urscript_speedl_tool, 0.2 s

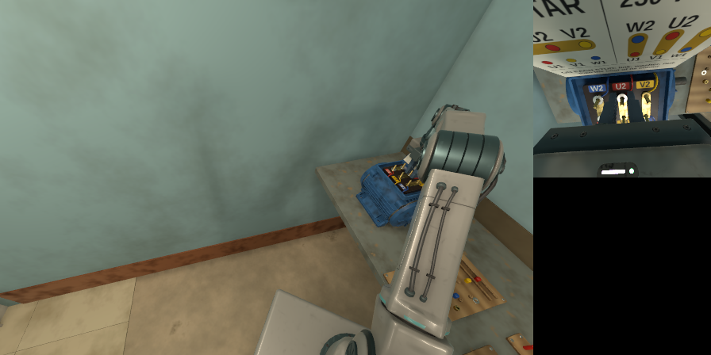R 538 546 542, 1 100 0, 24 0 -97, 17. Base. Camera 749, 0 73 69, 100 0 0

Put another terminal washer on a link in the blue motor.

speedl(in_tool([0.000, 0.000, 0.000, 0.00, 0.00, 0.00]), a=5)
rq_move(182)
set_base([0.000, 0.000, 0.00])
